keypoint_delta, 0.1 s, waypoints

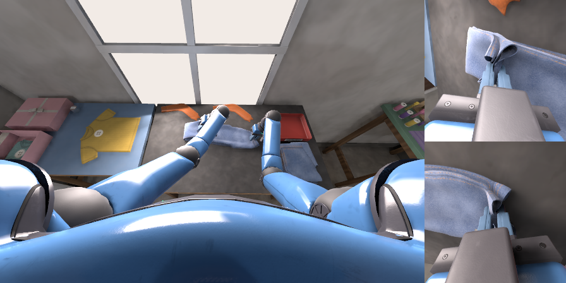R 263 798 448, -21 98 1, 98 21 0, 13. L -71 759 502, -56 82 12, 83 56 3, 10. Base. Head 0 62. Camera 815, 0 88 47, 100 0 0

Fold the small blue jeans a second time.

R500502500506501500493498500 L507510500490494500498498500 B500500500 E498499
